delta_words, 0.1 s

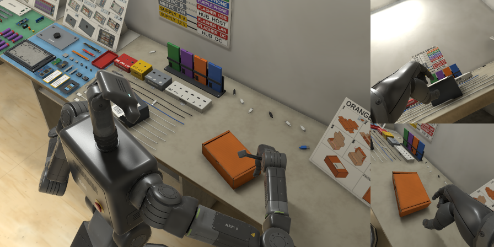R 216 1363 1056, -18 97 13, 22 -9 97, 40, tips 15 9 124, 15 85 125, 6 44 74, -10 41 66, -21 39 60. L -384 1443 1403, 80 42 43, -31 90 -31, 17, tips 15 -24 124, 15 -69 125, 7 -44 74, -10 -40 66, -21 -39 59. Base. Camera 2299, -2 73 68, 100 3 0

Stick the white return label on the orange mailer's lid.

R right 0 open 1t500500500i500500500m500500500r500500500l499500500 L right 4 away 2 close 1t500498500i500502500m500500500r500500500l500500500 B500500500
